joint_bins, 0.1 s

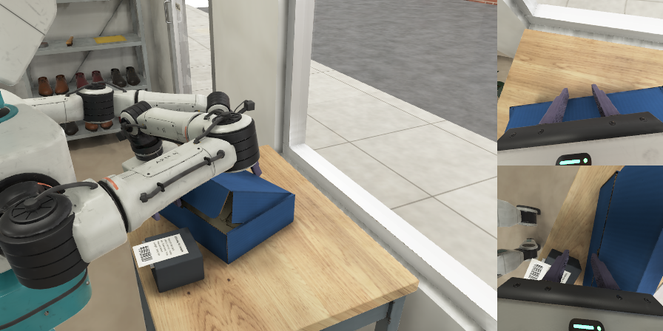R joints 95 3 -98 97 -95 82 5, 402 58 914, 15 0 -99, 99 -1 15, 55. L joints 83 4 -90 43 -112 65 43, 716 71 893, 44 -1 -90, -1 -100 0, 58. Torso joints 368. Base. Camera -54 -691 1513, 62 61 -49, 70 -71 0

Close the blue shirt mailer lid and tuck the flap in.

129 128 126 128 122 126 130 112 128 128 128 128 128 128 128 116 128 128 128 128
